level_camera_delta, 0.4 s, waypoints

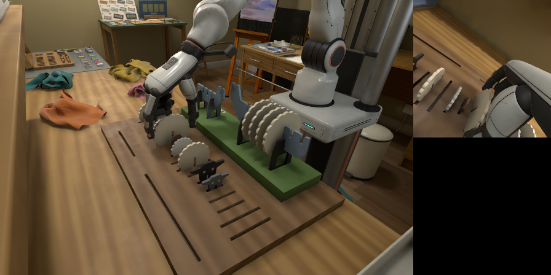R -86 335 600, 2 100 -3, -85 0 -53, 69, tips 22 4 177, 21 127 178, 9 62 104, -14 58 93, -30 56 84. Camera 405, 1 52 85, 100 -3 0

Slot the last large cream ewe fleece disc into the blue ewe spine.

R500487500500500500483t500520500i501480500m500499492r500500493l501501493
